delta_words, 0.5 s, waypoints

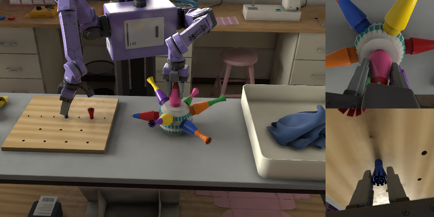R -413 880 1388, -34 94 3, -8 1 -100, 27. L 54 773 1336, 0 100 0, -97 0 23, 40. Base. Camera 940, 0 53 85, 100 0 0

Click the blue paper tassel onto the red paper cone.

R right 13 up 31 near 13 tipright 8 close 4 L down 4 tipaway 0 close 6 B500500500
